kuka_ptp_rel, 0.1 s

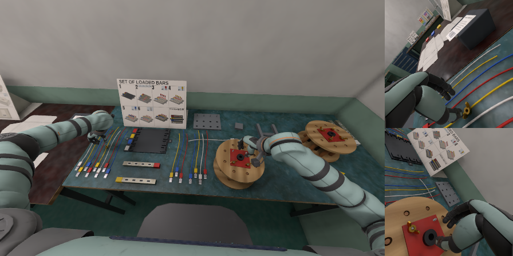R joints 16 52 -26 134 64 -94 63, 372 -202 173, 0 0 -100, 94 34 0, 26, tips 13 20 104, 20 59 105, 6 58 105. L joints 51 62 -75 65 83 -95 154, 461 537 59, 0 0 -100, 19 -98 0, 26, tips 13 -20 105, 20 -58 105, 6 -58 105. Torso joints 382. Base. Head 3 49. Camera 80 5 660, 65 3 -76, 5 -100 0

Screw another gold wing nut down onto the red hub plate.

R: GRIP(25.9)
L: PTP_REL {A1 0.01, A2 -0.03, A3 0.00, A4 -0.06, A5 0.00, A6 0.02, A7 -0.04}
L: GRIP(26.1)
